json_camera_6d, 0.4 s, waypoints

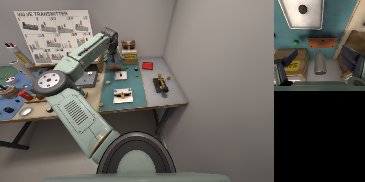R -172 -225 729, -10 31 95, -99 7 -13, 120. Base. Camera 482, 0 -64 -76
{"arm": {"position": [-0.172, -0.225, 0.729], "rotation": [0.101, 0.949, -0.298, -0.990, 0.065, -0.129], "gripper": 0.120}, "base": [0.000, 0.000, 0.000]}

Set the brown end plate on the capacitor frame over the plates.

{"arm": {"position": [-0.190, -0.203, 0.775], "rotation": [0.108, 0.762, -0.639, -0.994, 0.084, -0.068], "gripper": 0.120}, "base": [0.000, 0.000, 0.000]}
